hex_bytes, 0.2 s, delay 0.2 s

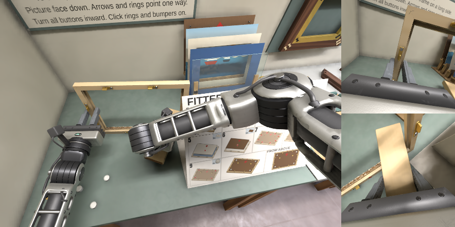R -31 495 294, 17 85 50, 94 1 -33, 72. L -268 401 346, -2 -1 100, 100 0 2, 21. Base. Head 5 50. Camera 533, 0 77 64, 100 0 0

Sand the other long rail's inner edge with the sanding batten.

7118057607FF7F8802716800800800800800800FFF800800800800800
